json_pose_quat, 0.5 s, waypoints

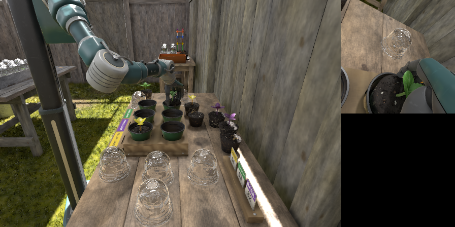R 477 -128 106, 1 2 -100, 71 71 2, 74, tips 15 3 124, 21 93 125, 4 92 126, -13 87 122, -28 90 109. Base. Camera 153 -1007 470, 31 85 -43, 94 -34 -1
{"arm": {"position": [0.477, -0.128, 0.106], "rotation": [0.001, 0.384, 0.923, 0.009], "gripper": 0.074, "thumb": [0.015, 0.003, 0.124], "index": [0.021, 0.093, 0.125], "middle": [0.004, 0.092, 0.126], "ring": [-0.013, 0.087, 0.122], "little": [-0.028, 0.090, 0.109]}, "base": [0.000, 0.000, 0.000]}

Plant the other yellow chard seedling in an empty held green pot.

{"arm": {"rotation": [0.005, 0.384, 0.923, 0.006], "gripper": 0.090, "thumb": [0.015, -0.006, 0.125], "index": [0.021, 0.099, 0.125], "middle": [0.004, 0.100, 0.126], "ring": [-0.013, 0.100, 0.122], "little": [-0.028, 0.100, 0.105]}}
